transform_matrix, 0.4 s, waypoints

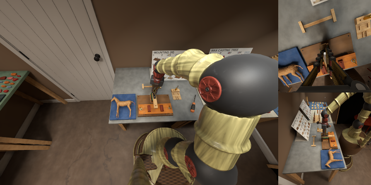R 464 61 133, 0 0 -100, -24 -97 0, 8. Base. Head 0 58. Camera 44 191 805, 52 0 -85, 0 -100 0
matrix: 0.971 -0.239 -0.002 0.464 -0.239 -0.971 -0.002 0.061 -0.001 0.002 -1.000 0.133; gripper: 0.008
base: 0.000 0.000 0.000
head: -0.003 1.020

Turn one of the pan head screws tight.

matrix: 0.417 -0.909 -0.005 0.465 -0.909 -0.417 -0.001 0.061 -0.001 0.005 -1.000 0.133; gripper: 0.007
